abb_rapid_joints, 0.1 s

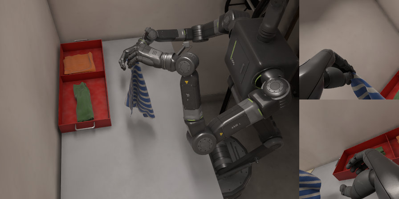R joints 16 41 -10 93 101 -41 17, 527 -225 176, 14 94 -31, 99 -11 9, 39, tips 15 20 124, 21 75 125, 4 74 125, -13 75 122, -27 77 109. L joints 65 16 -26 115 32 -80 24, 527 37 468, 59 -33 -73, -64 36 -68, 0, tips 16 -51 123, 23 -56 127, 5 -40 120, -12 -47 121, -28 -49 109. Torso joints 371. Base. Camera 585 825 1234, -9 -61 -79, -99 15 0
T_ROB_R: MoveAbsJ [16.3,41.2,-10.1,92.7,101.3,-41.1,17.0], vmax, fine, tool0;
T_ROB_R: g_MoveTo 39.4;
T_ROB_R: Set_thumb [14.8,19.9,124.2];
T_ROB_R: Set_index [20.7,74.6,125.1];
T_ROB_R: Set_middle [4.3,74.0,125.4];
T_ROB_R: Set_ring [-12.7,75.2,121.9];
T_ROB_R: Set_little [-27.5,76.8,109.1];
T_ROB_L: MoveAbsJ [64.6,15.9,-26.4,114.9,32.5,-80.3,23.8], vmax, fine, tool0;
T_ROB_L: g_MoveTo 0.0;
T_ROB_L: Set_thumb [15.8,-51.2,122.8];
T_ROB_L: Set_index [23.3,-55.9,127.0];
T_ROB_L: Set_middle [5.3,-39.6,120.1];
T_ROB_L: Set_ring [-12.4,-46.9,121.2];
T_ROB_L: Set_little [-28.0,-49.2,109.1];
Set_torso [370.5];
Set_base [0.0,0.0,0.0];

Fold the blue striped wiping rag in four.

T_ROB_R: MoveAbsJ [18.0,41.1,-9.9,90.5,103.8,-45.2,14.1], vmax, fine, tool0;
T_ROB_R: g_MoveTo 39.9;
T_ROB_R: Set_thumb [15.3,19.2,123.9];
T_ROB_R: Set_index [20.7,74.7,125.0];
T_ROB_R: Set_middle [4.3,74.1,125.5];
T_ROB_R: Set_ring [-12.7,75.0,121.9];
T_ROB_L: MoveAbsJ [63.5,16.9,-24.0,114.3,41.1,-76.6,18.8], vmax, fine, tool0;
T_ROB_L: Set_thumb [21.1,-85.7,100.6];
T_ROB_L: Set_index [18.9,-28.7,113.7];
T_ROB_L: Set_middle [4.6,-38.1,119.6];
T_ROB_L: Set_ring [-12.4,-46.7,121.1];
T_ROB_L: Set_little [-27.9,-49.7,109.1];
Set_base [-0.1,0.0,0.0];
